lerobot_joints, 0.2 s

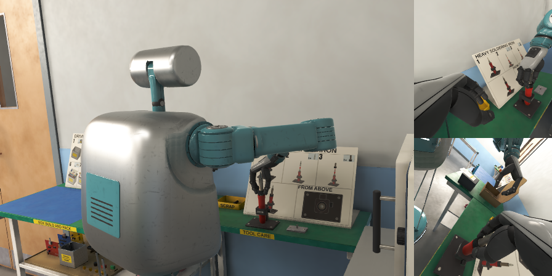R joints 97 28 -102 88 -63 50 132, 476 -33 135, 0 -1 -100, -9 100 -1, 20, tips 15 29 125, 21 64 126, 4 62 125. L joints 66 74 -68 142 46 -52 87, 415 170 202, 7 -50 -86, -100 0 -8, 27, tips 15 -26 125, 21 -68 125, 4 -68 125. Torso joints 318. Base. Camera -626 -941 586, 67 72 -17, 72 -69 -7
{"right_j1.pos": 96.5, "right_j2.pos": 27.8, "right_j3.pos": -102.2, "right_j4.pos": 88.2, "right_j5.pos": -62.9, "right_j6.pos": 49.6, "right_j7.pos": 132.5, "right_grip.pos": 20, "right_thumb_x.pos": 15.2, "right_thumb_y.pos": 28.6, "right_thumb_z.pos": 124.7, "right_index_x.pos": 21.0, "right_index_y.pos": 64.3, "right_index_z.pos": 126.1, "right_middle_x.pos": 3.6, "right_middle_y.pos": 62.2, "right_middle_z.pos": 125.1, "left_j1.pos": 66.4, "left_j2.pos": 74.3, "left_j3.pos": -68.1, "left_j4.pos": 142.2, "left_j5.pos": 45.6, "left_j6.pos": -52.2, "left_j7.pos": 86.5, "left_grip.pos": 28, "left_thumb_x.pos": 15.1, "left_thumb_y.pos": -26.1, "left_thumb_z.pos": 124.5, "left_index_x.pos": 20.8, "left_index_y.pos": -68.0, "left_index_z.pos": 125.3, "left_middle_x.pos": 4.2, "left_middle_y.pos": -67.6, "left_middle_z.pos": 124.9, "t1.pos": 317.6, "forward.pos": 0.0, "left.pos": 0.0, "turn_left.pos": 0.0}

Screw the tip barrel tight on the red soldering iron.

{"right_j1.pos": 102.3, "right_j2.pos": 29.7, "right_j3.pos": -109.9, "right_j4.pos": 95.6, "right_j5.pos": -69.3, "right_j6.pos": 38.3, "right_j7.pos": 151.4, "right_grip.pos": 5, "right_thumb_x.pos": 16.1, "right_thumb_y.pos": 38.1, "right_thumb_z.pos": 122.7, "right_index_x.pos": 21.0, "right_index_y.pos": 56.7, "right_index_z.pos": 124.1, "right_middle_x.pos": 4.1, "right_middle_y.pos": 60.1, "right_middle_z.pos": 124.1, "left_j1.pos": 66.7, "left_j2.pos": 74.3, "left_j3.pos": -68.0, "left_j4.pos": 142.3, "left_j5.pos": 45.9, "left_j6.pos": -52.5, "left_j7.pos": 86.5, "left_grip.pos": 28, "left_thumb_x.pos": 15.2, "left_thumb_y.pos": -26.6, "left_thumb_z.pos": 124.5, "left_index_x.pos": 20.8, "left_index_y.pos": -68.2, "left_index_z.pos": 125.3, "left_middle_x.pos": 4.1, "left_middle_y.pos": -67.5, "left_middle_z.pos": 124.9, "t1.pos": 316.2, "forward.pos": 0.0, "left.pos": -0.1, "turn_left.pos": 0.0}
